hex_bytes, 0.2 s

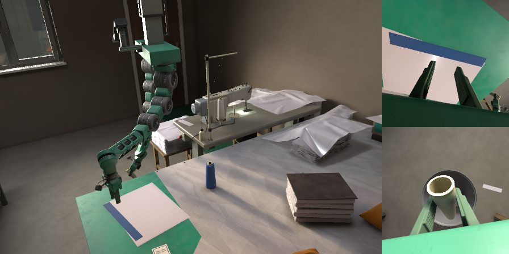R -593 1320 2016, -51 86 10, 20 0 98, 40. L -438 910 1158, 0 100 0, -66 0 75, 44. Base. Camera 1727, -3 41 91, 100 6 0

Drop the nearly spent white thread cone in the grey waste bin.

7E880481D800800800ACB800800800800800800947800800800
